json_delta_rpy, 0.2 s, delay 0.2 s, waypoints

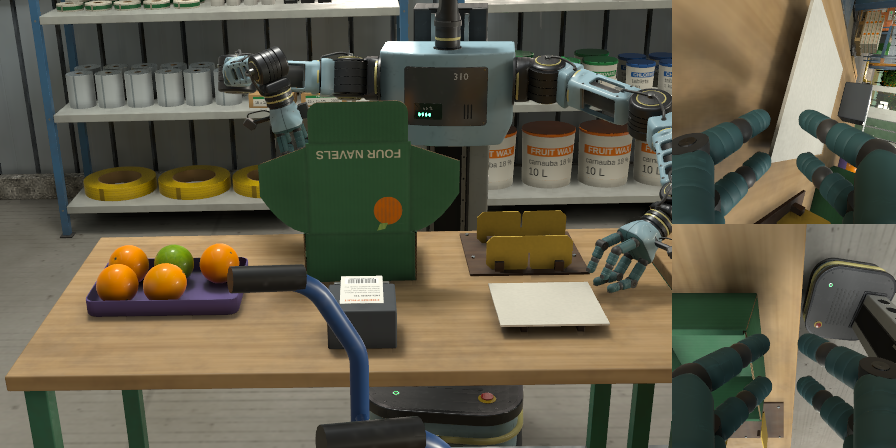R 404 -298 181, -4 26 -96, -99 -15 0, 19, tips 19 -18 131, 19 18 131, -19 18 131, -19 -17 131. L 645 327 44, 53 -68 -52, 31 -41 86, 20, tips 19 18 131, 19 -18 131, -19 -18 131, -19 18 131. Base. Camera 2299 110 792, -92 -16 -36, -16 99 -3

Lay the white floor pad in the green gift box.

{"right": {"position": {"x": -0.2, "y": -0.1, "z": -0.3}, "rotation": {"roll": 0.2, "pitch": -0.4, "yaw": -0.4}, "thumb": {"thumb_x": 0.0, "thumb_y": -0.3, "thumb_z": 0.5}, "index": {"index_x": 0.0, "index_y": 0.4, "index_z": 0.1}, "middle": {"middle_x": 0.0, "middle_y": 0.4, "middle_z": 0.1}, "ring": {"ring_x": 0.0, "ring_y": -0.4, "ring_z": 0.1}}, "left": {"position": {"x": 1.8, "y": -2.5, "z": -3.6}, "rotation": {"roll": 0.1, "pitch": 0.0, "yaw": 0.0}, "grip": 0.17, "thumb": {"thumb_x": 0.0, "thumb_y": 0.1, "thumb_z": 0.3}, "index": {"index_x": 0.0, "index_y": 0.2, "index_z": 0.3}, "middle": {"middle_x": 0.0, "middle_y": 0.2, "middle_z": 0.3}, "ring": {"ring_x": 0.0, "ring_y": -0.2, "ring_z": 0.3}}, "base": {"forward": -0.1, "left": -0.5, "turn_left": 0.0}}
